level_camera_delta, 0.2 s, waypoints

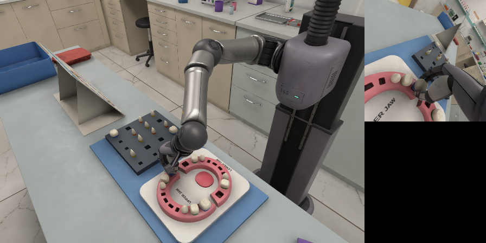R -66 573 472, 2 100 -4, -69 5 73, 24, tips 12 20 104, 20 56 105, 6 57 105, -9 36 47. Base. Camera 645, -3 64 77, 100 5 0

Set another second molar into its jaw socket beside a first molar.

R500508500501500500486t501512497i499495499m500494498r500500501 B500500500
